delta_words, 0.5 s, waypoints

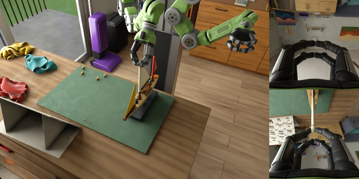R 26 590 795, -25 78 -57, 89 -5 -45, 9, tips 18 -13 146, 18 12 147, -18 6 145, -18 -6 146. L 446 495 780, -45 8 -89, 89 1 -45, 0, tips 18 9 130, 18 -4 130, -18 -7 130, -18 6 130. Base. Camera 935, 1 69 72, 100 -1 0

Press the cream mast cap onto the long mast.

R right 7 down 3 near 5 tipaway 1 cw 1 tipleft 1 close 9t500508497i499488495m500491497r500509496 L right 0 open 1t500498499i500502499m500501499r500498499 B500500500
